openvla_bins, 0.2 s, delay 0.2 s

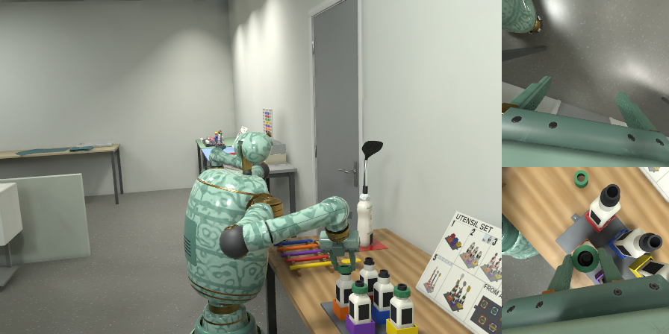R 284 300 1378, 24 85 47, 93 -7 -35, 42. L -173 146 2466, 4 99 16, -35 -14 93, 110. Base. Camera 1502, -5 -99 -16

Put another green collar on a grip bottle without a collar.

129 129 128 141 127 130 75 128 128 128 128 128 128 255 128 128 128
